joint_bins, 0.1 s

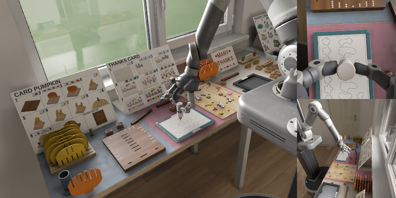R joints 9 37 18 126 33 23 -34, 479 165 98, 1 39 -92, 100 -3 0, 26, tips 0 -27 158, 30 109 170, 0 22 160, -30 109 170. Torso joints 782. Base. Camera -277 681 701, 78 -37 -51, -48 -87 -10

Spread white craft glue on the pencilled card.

126 128 127 128 128 127 129 18 128 128 128 128 128 128 128 128 128 128 128 128 128 128 128 128
